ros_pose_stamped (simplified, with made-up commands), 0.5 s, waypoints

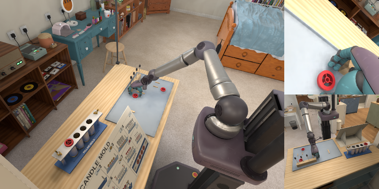R 571 -298 27, 0 0 -100, 100 3 0, 54, tips 15 12 125, 23 81 125, 6 81 125, -10 40 66, -21 39 60. Base. Camera 279 539 891, 20 -69 -70, -93 -35 8
pose: {position: {x: 0.5715, y: -0.2981, z: 0.0268}, orientation: {x: -0.696, y: -0.718, z: -0.001, w: 0.002}}
gripper: {position: 0.0543}
thumb: {thumb_x: 0.0145, thumb_y: 0.0121, thumb_z: 0.1248}
index: {index_x: 0.0234, index_y: 0.0814, index_z: 0.1253}
middle: {middle_x: 0.0064, middle_y: 0.0813, middle_z: 0.1253}
ring: {ring_x: -0.0099, ring_y: 0.0404, ring_z: 0.0661}
little: {little_x: -0.0211, little_y: 0.0394, little_z: 0.0595}
base: {forward: 0.0000, left: 0.0000, turn_left: 0.000}

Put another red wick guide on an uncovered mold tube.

pose: {position: {x: 0.5712, y: -0.2982, z: 0.0218}, orientation: {x: -0.696, y: -0.718, z: 0.000, w: 0.001}}
gripper: {position: 0.0484}
thumb: {thumb_x: 0.0145, thumb_y: 0.0171, thumb_z: 0.1248}
index: {index_x: 0.0234, index_y: 0.0764, index_z: 0.1253}
middle: {middle_x: 0.0064, middle_y: 0.0763, middle_z: 0.1253}
ring: {ring_x: -0.0099, ring_y: 0.0404, ring_z: 0.0663}
little: {little_x: -0.0208, little_y: 0.0395, little_z: 0.0595}
base: {forward: 0.0000, left: 0.0001, turn_left: 0.000}
